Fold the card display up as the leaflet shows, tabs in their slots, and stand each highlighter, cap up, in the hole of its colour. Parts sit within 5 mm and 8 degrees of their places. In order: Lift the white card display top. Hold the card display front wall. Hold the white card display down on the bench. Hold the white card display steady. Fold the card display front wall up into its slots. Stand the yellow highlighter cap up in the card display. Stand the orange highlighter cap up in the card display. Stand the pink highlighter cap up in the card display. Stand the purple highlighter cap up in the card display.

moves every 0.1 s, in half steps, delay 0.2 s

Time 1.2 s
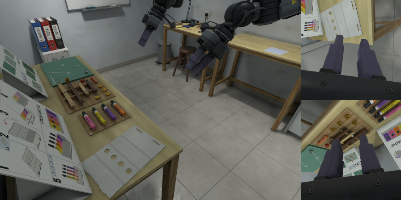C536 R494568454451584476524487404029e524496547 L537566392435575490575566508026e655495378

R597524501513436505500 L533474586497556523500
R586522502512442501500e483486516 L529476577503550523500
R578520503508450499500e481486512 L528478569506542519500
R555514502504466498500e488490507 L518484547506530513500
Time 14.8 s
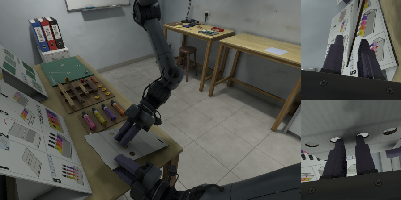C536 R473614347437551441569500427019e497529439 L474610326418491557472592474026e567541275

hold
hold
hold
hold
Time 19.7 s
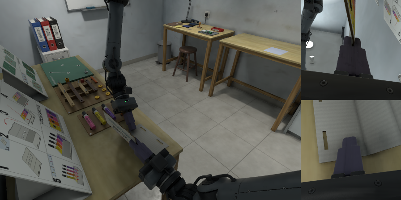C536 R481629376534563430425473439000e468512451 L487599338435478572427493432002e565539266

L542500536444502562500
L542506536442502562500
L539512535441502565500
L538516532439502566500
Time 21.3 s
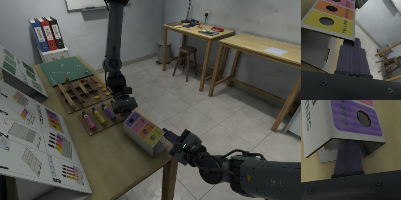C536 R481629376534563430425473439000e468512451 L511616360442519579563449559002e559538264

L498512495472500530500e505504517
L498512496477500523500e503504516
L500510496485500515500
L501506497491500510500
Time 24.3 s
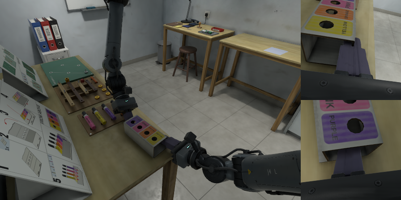C536 R481629376534563430425473439000e468512451 L510624359433523571573501568002e562541274

L504502498500502500516
R503508501 L504504498
R501504502 L504504498500500500500
R499496503 L504502498
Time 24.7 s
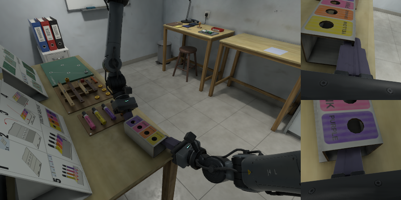C536 R481629376534563430425473439000e468512451 L510624359434522572574501568002e562541274

R496490506 L509500492
R492486512 L512494484
R485476526502500499500e485470515 L519488470503498497500
R477468536502500499534e478460520 L524480459505496491540
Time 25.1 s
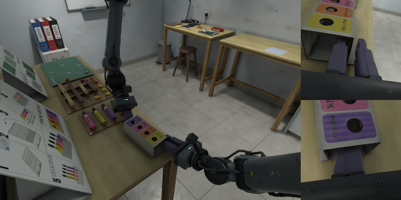C536 R481628377534564431425473439000e467511452 L512624358434523571573501568018e563541273

R460468539503502497500 L513466449512488477540
R445472539508502492500 L496454441520480465540
R425478539510502489500 L482442438526476454540
R412484538514502487500 L473434438531472445533
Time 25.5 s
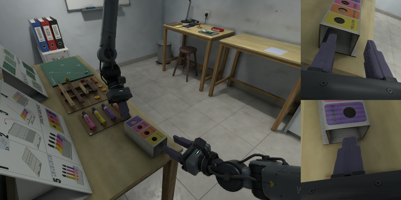C536 R472620387535566433424478439013e462501457 L515616346431528567565482574061e566535256

R406486539515504485500 L470430437532470444500
R406486539515504485500 L473432438531470445500e512438418
R410492539514502487500 L474432440532470443500e508434424
R419496535509502492500 L472432440532470444500
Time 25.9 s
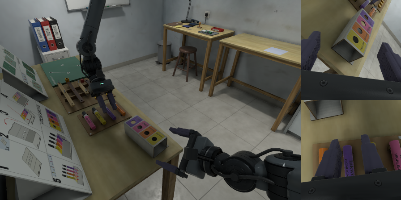C536 R452617396540569440421493439034e455499453 L509601332432542560531443576094e569522235

R445500524505502496500 L474436441530472448500
R470504517504500498500 L479442448527474451500
R486504508 L486458463520482465500
R492502506 L491476480511490480500
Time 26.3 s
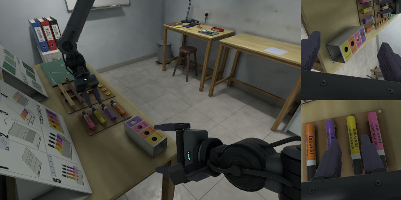C536 R438616401543570443420500440034e449501447 L504587319439556557487423562094e572507221

L494488492506494489500
R498502501 L498494495504498494500
R500502500 L498496496503500497500
hold
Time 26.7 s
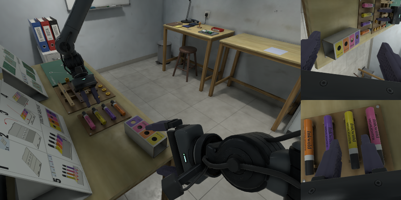C536 R437617402543570443420500440034e449501446 L502583316443559557475421556094e573503219

hold
hold
hold
R502514495499500498500
R507528490
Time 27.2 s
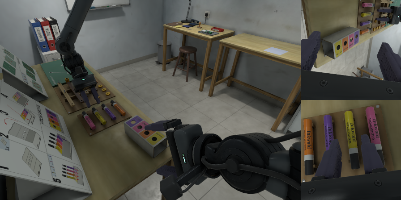C536 R437617402543570443420500440034e449501446 L502583316443559557475421556094e573502218

R510538487
R509544490
R506536493
R502524495
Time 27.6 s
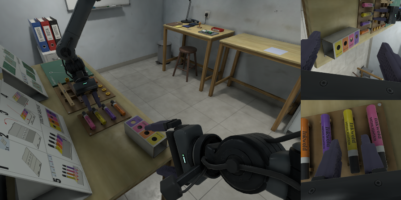C536 R438622401543569442420500440034e448506441 L502583316443559557475421556094e573502218

R500512500
hold
hold
R500500500500502500475
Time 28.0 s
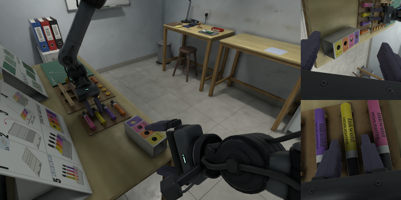C536 R439628399543569442420500440034e449511435 L502583316443559557475421556094e573502218

hold
hold
hold
hold
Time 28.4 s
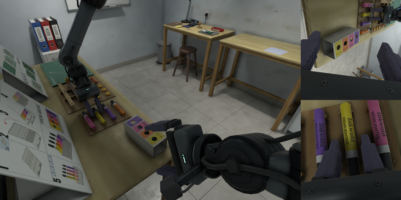C536 R439628400543569442420500441029e449511436 L502583316443559557475421556094e573502218

hold
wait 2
R500492500
R502480499501498502500e509490525
R510462493495494509500
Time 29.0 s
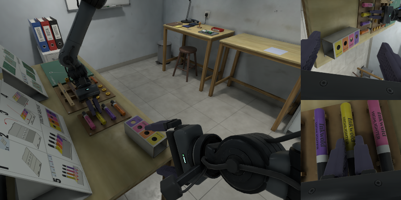C536 R439627399543569442420500441017e449510436 L502583316443559557475421556094e573502218

R520446487486486519500
R534440478480476535500
R547440467474470546500
R561442456469464555500
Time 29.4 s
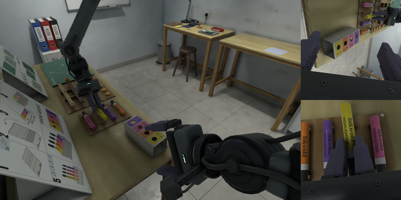C536 R442618397540571441426487434017e453505447 L502583316443559557475421556094e573503218

R576440445466456567500
R588442437468450577500
R592448436474450579500
R594456435479450581500
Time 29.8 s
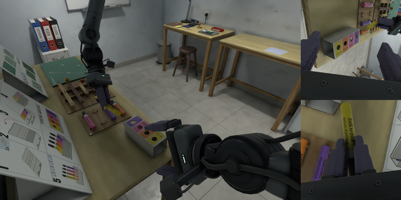C536 R460604385523572435473440424017e459486464 L502583316443559557475421556094e573502218

R596464436484448583500
R592472440490450581500
R583480444497452578500
R575486447502454575500
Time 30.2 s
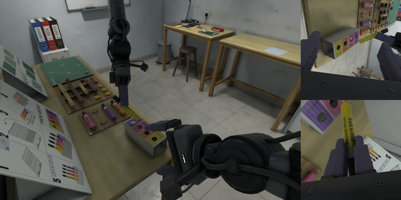C536 R480595371504572431543436436017e465487466 L502583316443559557475421556094e573503218

R570492445508454573500e562572488
R566498445512456571500e569578479
R555506450511462561500e571572473
R541514460508472544500
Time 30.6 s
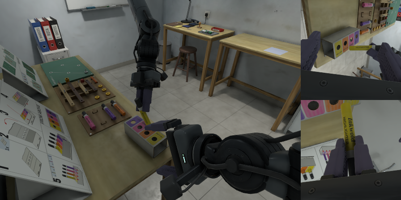C536 R496593359486573433588477458017e479502464 L502583316443559557475421556094e573503218

R522512475506484524500
R509508490502494510500
hold
R502504499501498502500
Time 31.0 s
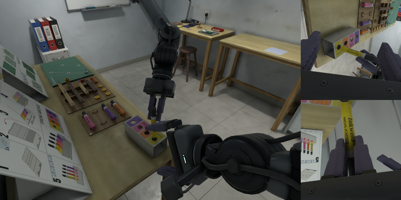C536 R502596353480572434595499470016e488511460 L502583316443559557475421556094e573502218

hold
hold
hold
R500502500
R500504500
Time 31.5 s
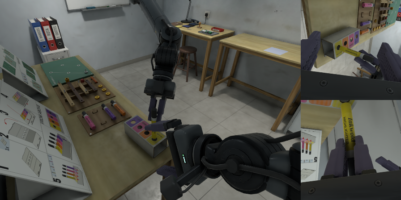C536 R502596353480572434596500471016e488511459 L502583316443559557475421556094e573502218

R501508502
R501514502
R500520500
R500526500
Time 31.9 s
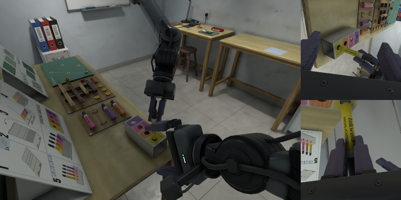C536 R502598353480572434596500471016e488512459 L502583316443559557475421556094e573502218

R500538500
R500550500
R500550500
R500544500
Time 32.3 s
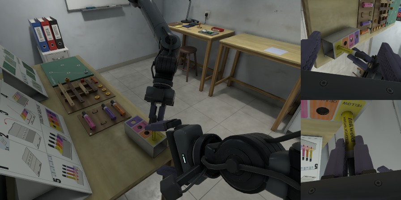C536 R502607353480572434596500471016e490515456 L502583316443559557475421556094e573502218

R501530502
R501516502
hold
hold
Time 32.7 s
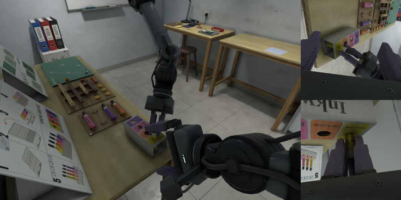C536 R503614353480572434596500471016e492518454 L502583316443559557475421556094e573502218

hold
R500500500500500500512
hold
hold
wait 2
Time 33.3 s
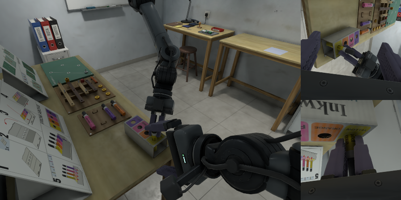C536 R502614353480572434596500471022e491518454 L502583316443559557475421556094e573502218

hold
R502498504
R505492511
R505486526499502494506
R503478542496508486500
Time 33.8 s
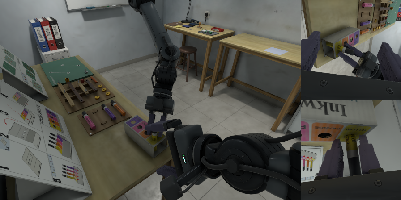C536 R503613354480572434596500471028e491517455 L502583316443559557475421556094e573502218

R490474557492520471500
R477476567488534448500
R458480573487544429500
R449486577489548420500e438420534
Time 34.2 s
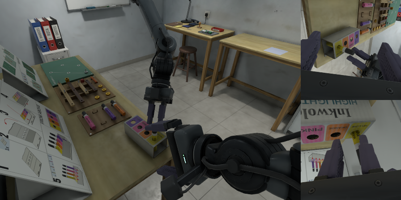C536 R501608366487572432587475457035e485506463 L502583316443559557475421556094e573502218

R440490578494550415500
R434496579499552413500
R426502580505552413500
R424508581511552410500
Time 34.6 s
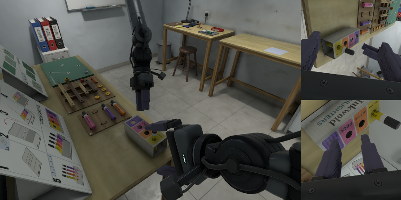C536 R488605384506571430534433434034e471489468 L502583316443559557475421556094e573502218

R424514581520552411500
R423522579527552412500
R425528574532550414500
R433536571535548421500
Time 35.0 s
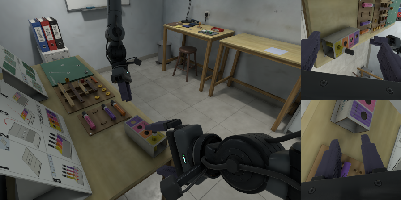C536 R471608402527570433460445426034e464485466 L502583316443559557475421556094e573502218

R443534560535540435500
R464526538524526455500
R481518517513512475500
R493512510508506488500
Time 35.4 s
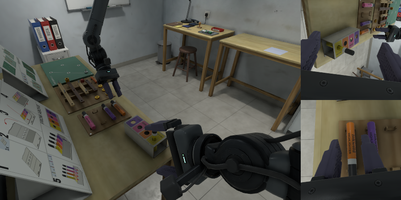C536 R458615415542567439422492438034e461496459 L502583316443559557475421556094e573502218

R496506506506504493500
R498504505
R498502501502500499500
hold
